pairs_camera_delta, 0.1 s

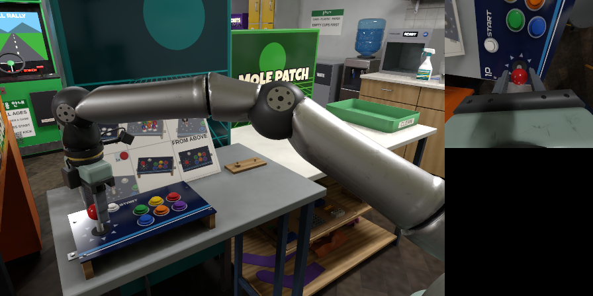R -264 134 620, 1 92 38, 74 25 -63, 43. Base. Camera 456, -1 -92 -38

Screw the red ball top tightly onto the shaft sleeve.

position x=-1 y=-1 z=-1 rotation rx=-0.2 ry=-24.5 rz=-10.1 | base forward=+0 left=+0 turn_left=+0.0
